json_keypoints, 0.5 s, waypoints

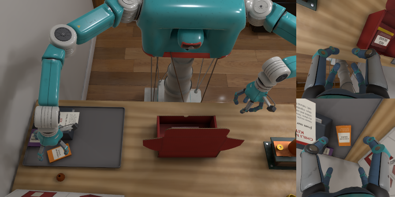R 586 -529 943, 6 -23 -97, 92 -36 15, 109, tips 0 -61 123, 61 0 123, 0 61 123, -61 0 123. L 406 212 968, 11 -22 -97, 90 -39 19, 45, tips 0 29 123, 29 0 123, 0 -29 123, -29 0 123. Base. Camera 944 -151 1899, -51 -2 -86, -3 100 0
{"right": {"points": [578.0, -502.1, 1059.7, 526.5, -506.2, 933.8, 645.1, -552.4, 952.5], "thumb": [0.0, -60.9, 123.4], "index": [61.2, 0.0, 122.9], "middle": [0.0, 61.1, 123.4], "ring": [-61.0, 0.0, 123.1]}, "left": {"points": [393.1, 237.9, 1084.7, 435.3, 199.0, 974.4, 376.4, 224.6, 962.2], "thumb": [0.0, 29.4, 123.2], "index": [29.3, 0.0, 123.2], "middle": [0.0, -29.4, 122.9], "ring": [-29.3, 0.0, 122.7]}, "base": [0.0, 0.0, 0.000]}

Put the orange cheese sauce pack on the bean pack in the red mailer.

{"right": {"points": [579.0, -533.6, 1023.1, 530.4, -540.6, 896.1, 649.5, -583.8, 918.1], "thumb": [0.0, -61.1, 123.3], "index": [61.6, 0.0, 122.9], "middle": [0.0, 61.5, 123.0], "ring": [-60.9, 0.0, 122.9]}, "left": {"points": [393.0, 237.8, 1084.7, 435.1, 198.9, 974.4, 376.4, 224.6, 962.2], "thumb": [0.0, 29.4, 123.5], "index": [29.5, 0.0, 122.7], "middle": [0.0, -29.7, 122.7], "ring": [-29.4, 0.0, 122.6]}, "base": [0.2, 0.0, 0.000]}
